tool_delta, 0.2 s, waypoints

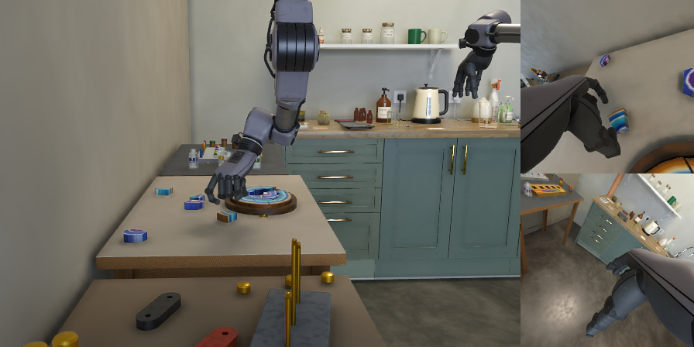R 635 73 1566, 0 100 0, -4 0 100, 96, tips 15 -12 123, 26 105 124, 5 106 125, -16 106 122, -40 102 103. L -80 330 1229, 0 100 1, 67 -1 74, 29, tips 16 -16 109, 24 -78 110, 5 -43 74, -11 -40 66, -27 -37 59. Base. Camera 375, 0 20 98, 100 0 0

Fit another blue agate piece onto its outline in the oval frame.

R500500500500500500500 L501500500500500500500t500500500i500500500m500500500r500500499l500500500 B501501498
